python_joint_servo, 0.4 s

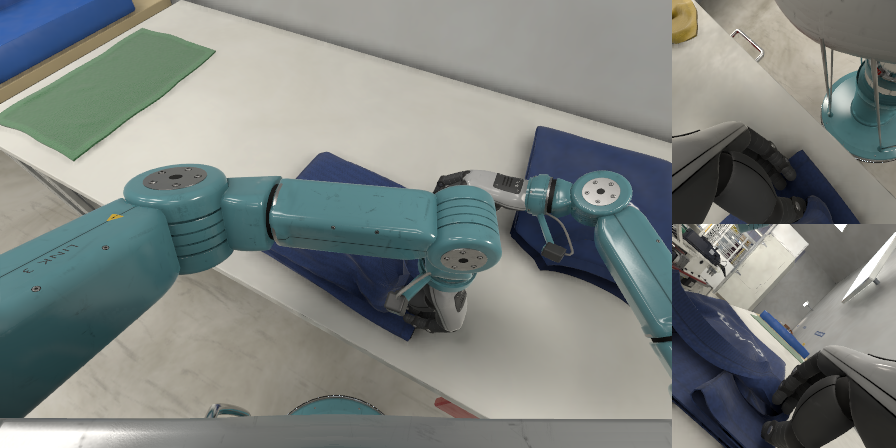R joints 20 36 -12 93 93 -58 -64, 500 -209 838, 23 42 -88, 42 77 48, 20, tips 15 29 124, 21 64 125, 4 64 126. L joints 71 -11 -91 89 66 -88 -20, 304 -106 839, 25 46 -85, 41 75 52, 20, tips 15 -29 124, 21 -64 126, 4 -65 125. Torso joints 289. Base. Head 0 57. Camera 145 0 1330, 54 0 -84, 0 -100 0
right.servo_j([0.343, 0.631, -0.204, 1.615, 1.625, -1.012, -1.124])
right.gripper.move(0.020)
right.move_thumb(0.015, 0.029, 0.124)
right.move_index(0.021, 0.064, 0.125)
right.move_middle(0.004, 0.064, 0.126)
left.servo_j([1.245, -0.190, -1.589, 1.547, 1.143, -1.539, -0.342])
left.gripper.move(0.020)
left.move_thumb(0.015, -0.029, 0.124)
left.move_index(0.021, -0.064, 0.126)
left.move_middle(0.004, -0.065, 0.125)
torso.move(0.289)
base.move(0.000, 0.000, 0.000)
head.move(0.001, 1.000)

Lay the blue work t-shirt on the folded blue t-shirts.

right.servo_j([0.366, 0.714, -0.261, 1.700, 1.497, -1.045, -0.942])
right.gripper.move(0.026)
right.move_thumb(0.015, 0.026, 0.124)
right.move_index(0.021, 0.067, 0.126)
right.move_middle(0.004, 0.066, 0.126)
left.servo_j([1.192, -0.134, -1.531, 1.569, 1.156, -1.421, -0.406])
left.gripper.move(0.026)
left.move_thumb(0.015, -0.025, 0.124)
left.move_index(0.021, -0.067, 0.125)
left.move_middle(0.004, -0.068, 0.125)
